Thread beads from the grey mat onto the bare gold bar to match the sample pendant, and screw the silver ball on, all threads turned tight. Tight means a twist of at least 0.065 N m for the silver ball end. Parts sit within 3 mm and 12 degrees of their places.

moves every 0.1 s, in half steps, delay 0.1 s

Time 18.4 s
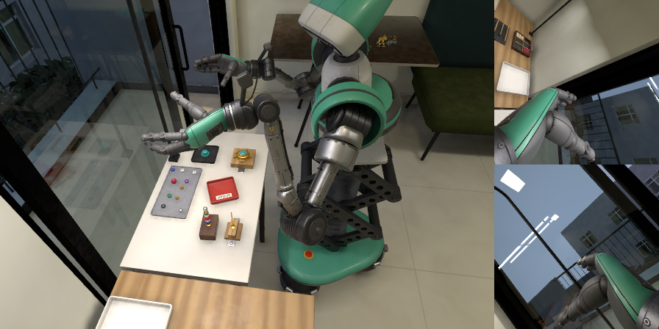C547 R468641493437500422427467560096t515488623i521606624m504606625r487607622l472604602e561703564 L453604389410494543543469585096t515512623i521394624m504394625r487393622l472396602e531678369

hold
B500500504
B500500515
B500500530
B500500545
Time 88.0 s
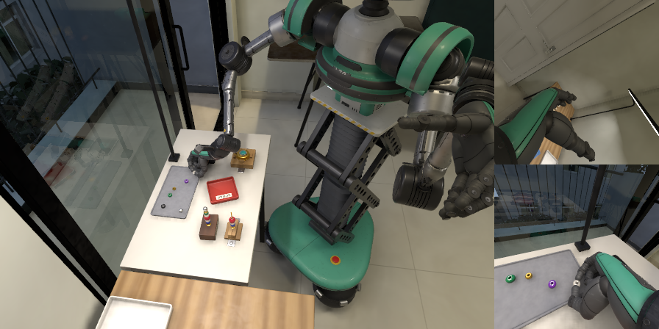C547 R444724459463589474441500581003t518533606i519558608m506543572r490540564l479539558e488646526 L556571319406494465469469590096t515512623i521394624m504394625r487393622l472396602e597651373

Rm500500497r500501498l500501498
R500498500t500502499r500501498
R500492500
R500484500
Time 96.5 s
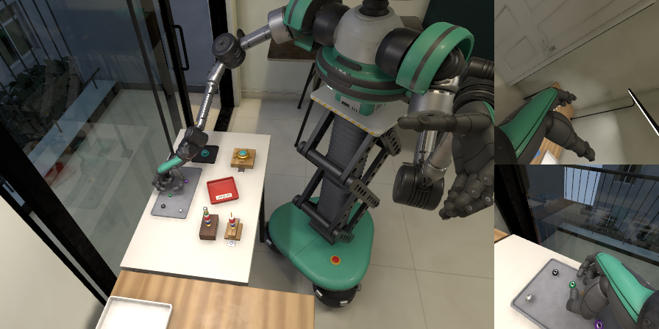C547 R426722434497588453400500507012t518527607i518566608m506543575r490540566l479539559e484639521 L556571319406494465469469590096t515512623i521394624m504394625r487393622l472396602e597651373

R500510500498500501500
hold
hold
R500500500t500503500i500497500
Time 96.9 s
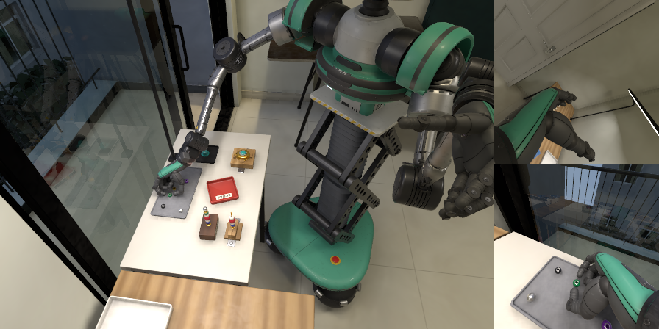C547 R426724433497588452400500507012t518527607i518566608m506543575r490540566l479539559e484640521 L556571319406494465469469590096t515512623i521394624m504394625r487393622l472396602e597651373

Rt500505500i500495500
Ri501495500
Rt500503500i501494500
Ri501494500
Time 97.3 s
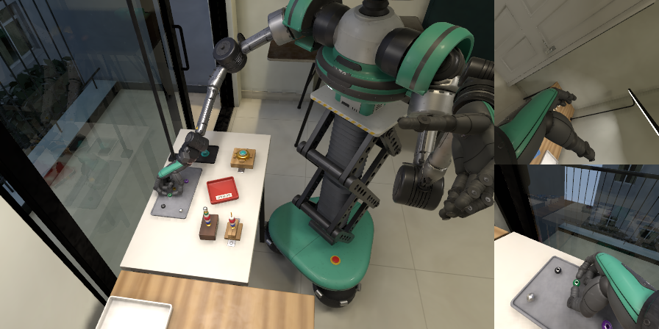C547 R426724433497588452400500507005t518532607i518561608m506543575r490540566l479539559e484640521 L556571319406494465469469590096t515512623i521394624m504394625r487393622l472396602e597651373

Rt500502500i500494500
Rt500498499i500499499
Rt500501498i500498498m500500498r500501498l500500499
Ri500499498m500500497r500500497l500500497
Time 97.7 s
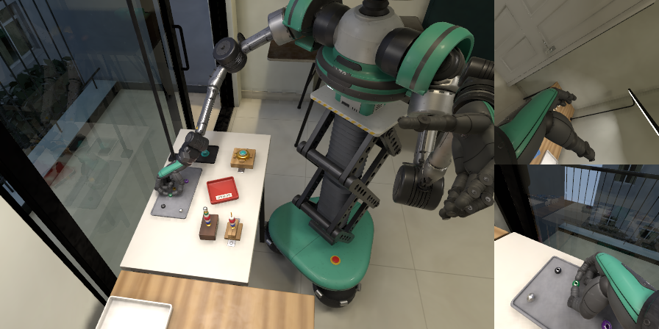C547 R426724433497588452400500507004t518531606i518558608m506543574r490540566l479539559e484640521 L556571319406494465469469590096t515512623i521394624m504394625r487393622l472396602e597651373

Rt500503499i500497499m500500497r500500497
Rm500500497r500500497
Rm500500497l501501498
Rr500501498
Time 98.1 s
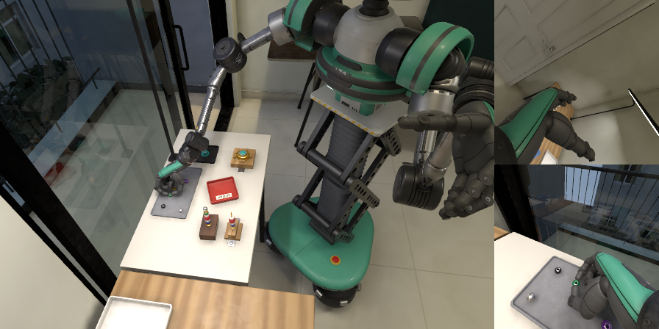C547 R426724433497588452400500507003t518533606i518558609m506543570r490540562l479539556e484640521 L556571319406494465469469590096t515512623i521394624m504394625r487393622l472396602e597651373

R500498500i501496498
R500492500
R499484498
R502472499
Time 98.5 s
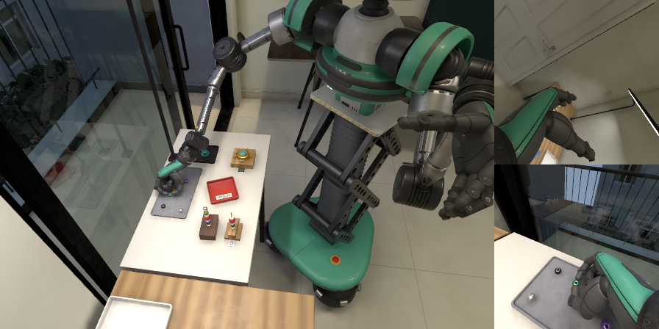C547 R426723433497588452400500507003t518533606i518558609m506543569r490541561l479540555e484640521 L556571319406494465469469590096t515512623i521394624m504394625r487393622l472396602e597651373

R507462497500502500500e490478512
R530460483500506500500
R557462466500512500500
R579466453502516499500
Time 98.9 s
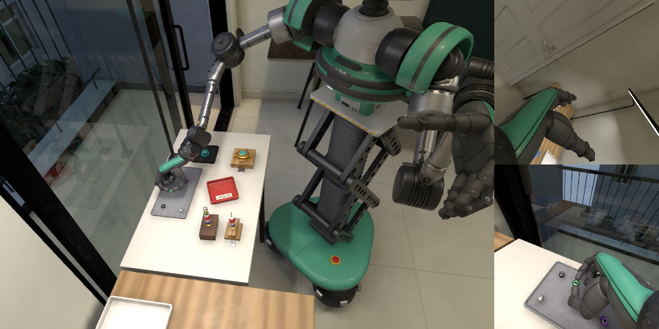C547 R432715430494588452401500512003t518533606i518558609m506543569r490541561l479540555e483637523 L556571319406494465469469590096t515512623i521394624m504394625r487393622l472396602e597651373

R589468446500518500500e503510465
R593468444500518500500e504512454
R592466442500520500500e507514446
R593468444501520497500e512518437
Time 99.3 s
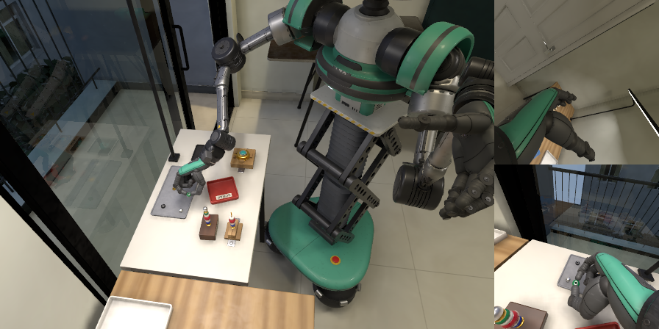C547 R451708418487588454403500525003t518533606i518558609m506543569r490541561l479540555e484639514 L556571319406494465469469590096t515512623i521394624m504394625r487393622l472396602e597651373

R592468442499518498500e515518430
R593468444500518500500e521518423
R591468445502520499500e527516418
R586468447502518499500e532512420
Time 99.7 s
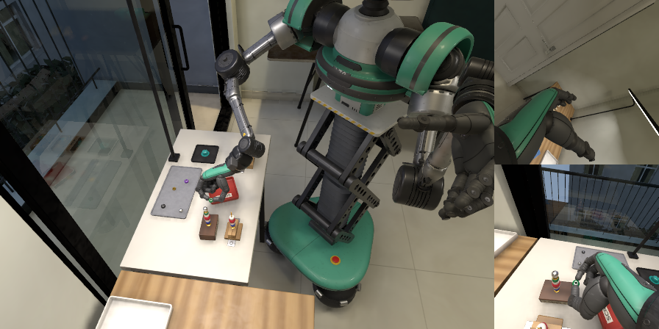C547 R468701407482588455407500537003t518533606i518558609m506543569r490541561l479540555e486642503 L556571319406494465469469590096t515512623i521394624m504394625r487393622l472396602e597651373

R577474452500516500500e533510426
R555482467500512500500
R532488480500506500500
R514494491500502500500
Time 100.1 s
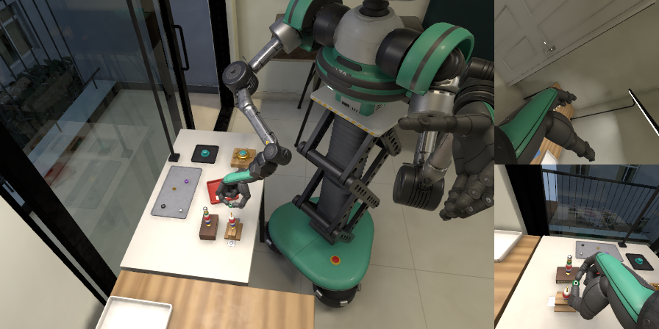C547 R482696398477588458412500547003t518533606i518558609m506543569r490541561l479540555e494645486 L556571319406494465469469590096t515512623i521394624m504394625r487393622l472396602e597651373

R504502498
hold
R498502501
R498502501
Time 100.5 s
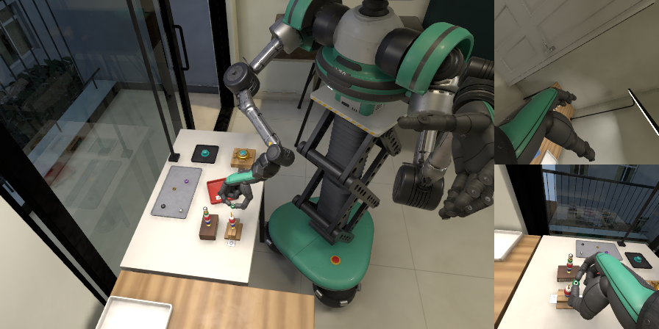C547 R483697398477588458412500547003t518533606i518558609m506543569r490541561l479540555e494645486 L556571319406494465469469590096t515512623i521394624m504394625r487393622l472396602e597651373

hold
hold
hold
R498500492
R495500485
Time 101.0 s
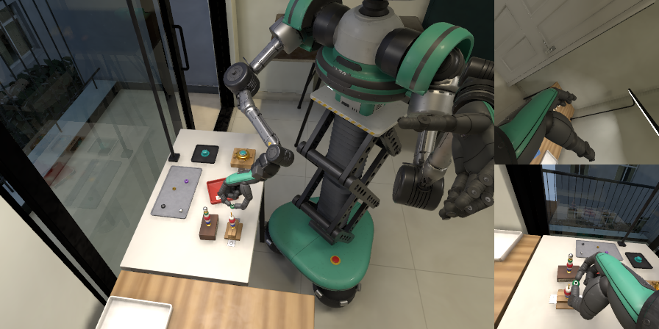C547 R483697397477588458412500547003t518533606i518558609m506543569r490541561l479540555e494645485 L556571319406494465469469590096t515512623i521394624m504394625r487393622l472396602e597651373

R492500484
R495504489
R497506495
R499508498
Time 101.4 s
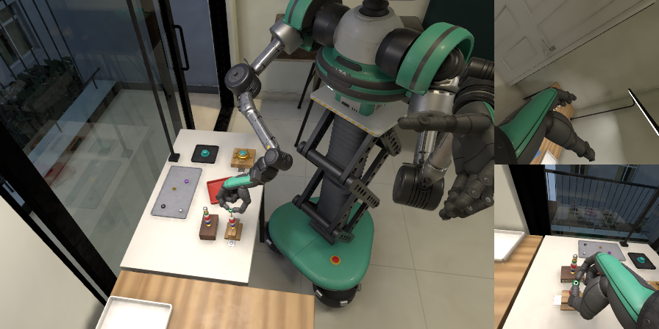C547 R481698394477588458412500547003t518533606i518558609m506543569r490541561l479540555e495645483 L556571319406494465469469590096t515512623i521394624m504394625r487393622l472396602e597651373

R500512500
R501514502
R501516502
R500516500
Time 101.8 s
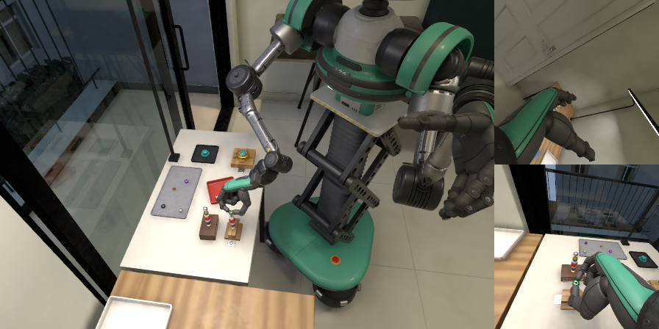C547 R481701395477588458412500547003t518533606i518558609m506543569r490541561l479540555e496646483 L556571319406494465469469590096t515512623i521394624m504394625r487393622l472396602e597651373

R500516500
R500514500t499501500m500500499
Rt499500500i500499499m500500499
Rt500499500i500501500m500500501
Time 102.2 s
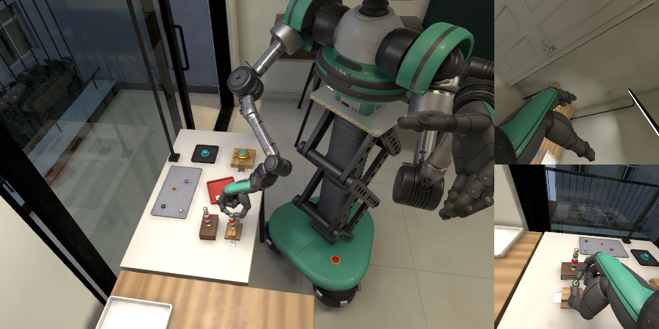C547 R481704395477588458412500547003t518532607i518558608m506543568r490541561l479540555e497647483 L556571319406494465469469590096t515512623i521394624m504394625r487393622l472396602e597651373

Ri500502500m500500501
R500500500t501497500i500503500
Rt500496500i499506500m500500501r500500501l500500501
Rt500495501i499507500m500500503r500500502l500500502
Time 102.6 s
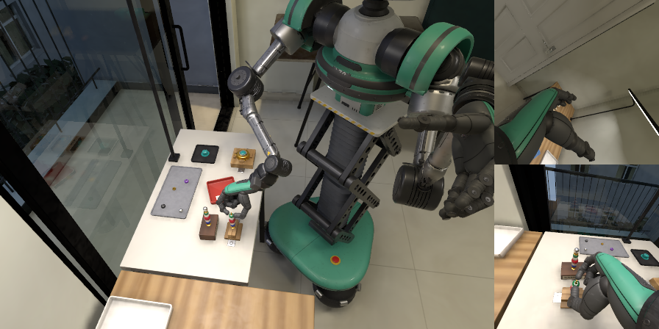C547 R481704394477588458412500547008t518530607i518562608m506543569r490541561l479540555e497647483 L556571319406494465469469590096t515512623i521394624m504394625r487393622l472396602e597651373

Rt499498500m500500504r500499504l500499503
hold
Ri500500499m500500502l500499502
Rr500500502
Rl500500501
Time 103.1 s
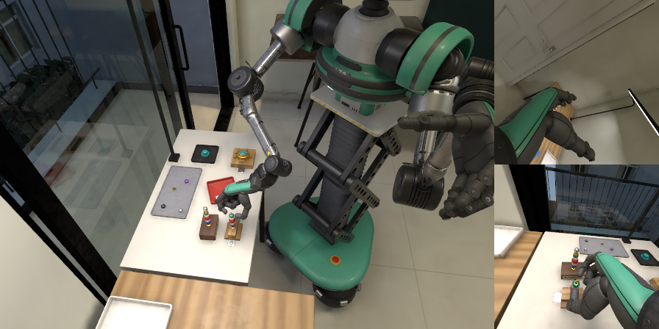C547 R481704394477588458412500547012t517527607i518566608m506543574r491540566l479539559e497647483 L556571319406494465469469590096t515512623i521394624m504394625r487393622l472396602e597651373

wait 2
R502486504
R501476511e486488509
R481480529500498500500t500503499i500498499m500500499r500500499l500500499e475486530
R457494550498496501500t500501500i500499500m500500501r499500500l500500501e465490557
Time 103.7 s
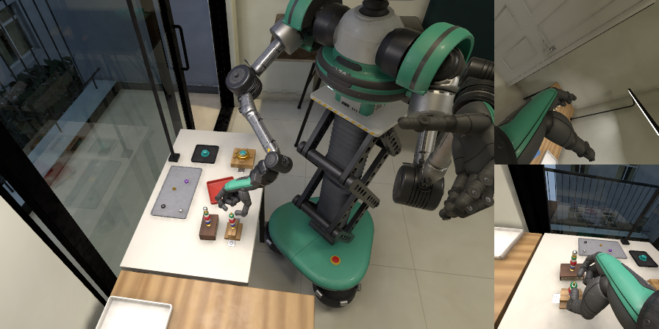C547 R480700397477588458412500547011t517528606i518566607m506543574r491540566l478539559e494645486 L556571319406494465469469590096t515512623i521394624m504394625r487393622l472396602e597651373

R438510565498492501500t500502499i500498500m500500499r500500499l501500500e462492578
R428520572498490501500m500500498r500501498l501500498e464492586
R424524572498490501500t500499500i500500501m500501501r500500501l501500500e469488588
R424526572498492501500t500499501r500500501l500500501e477486585
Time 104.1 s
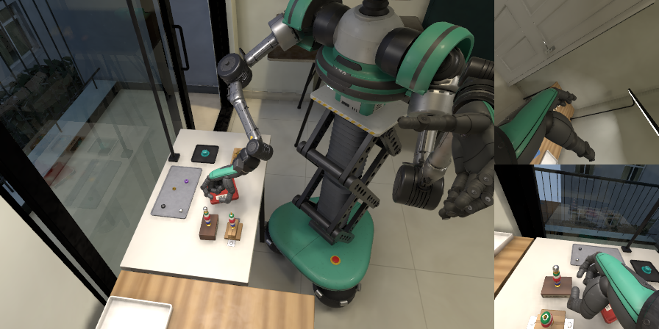C547 R468703410479587456409500542009t517530606i518564607m506543572r490540565l479539558e488644499 L556571319406494465469469590096t515512623i521394624m504394625r487393622l472396602e597651373

R424526572498492501500i500501500m500500502e482484582
R424526572498490501500e487482579
R426526572498490501500e494482574
R425526574498492501500e497480568
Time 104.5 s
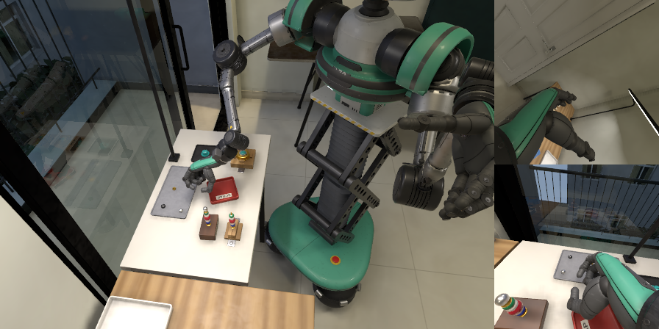C547 R450710428483586453406500535010t517529607i518565608m506543574r490540566l479539560e484640521 L556571319406494465469469590096t515512623i521394624m504394625r487393622l472396602e597651373

R425526574498492501500e498480561
R428524571498490501500e501482553
R436520560498492501500e502486541
R450516549498494501500
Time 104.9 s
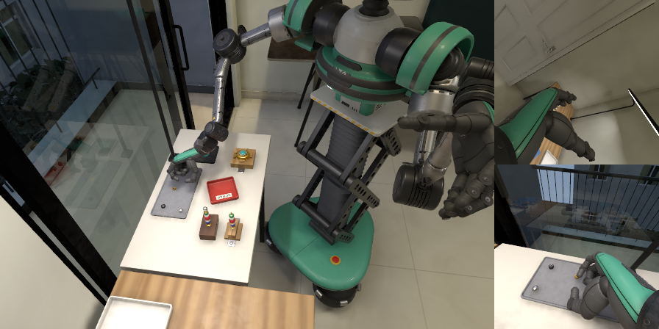C547 R436714441485586451404500529010t517529607i518565608m506543574r490540566l479539560e484637530 L556571319406494465469469590096t515512623i521394624m504394625r487393622l472396602e597651373

R470512530
R485504514
R494502505
R496502502
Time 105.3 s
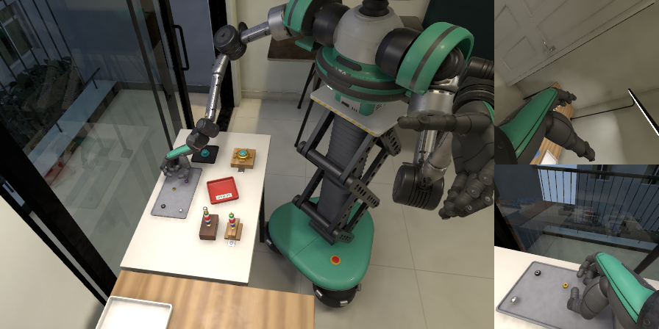C547 R430716447486585450404500527010t517529607i518565608m506543574r490540566l479539560e484635534 L556571319406494465469469590096t515512623i521394624m504394625r487393622l472396602e597651373

hold
hold
hold
R499508489
R494516478
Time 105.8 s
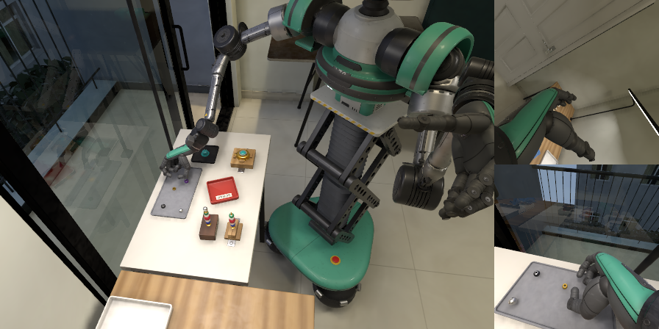C547 R430717446486585450404500527010t517529607i518565608m506543574r490540566l479539560e484636533 L556571319406494465469469590096t515512623i521394624m504394625r487393622l472396602e597651373

R492522470
R491526469
R495526480
R497520495
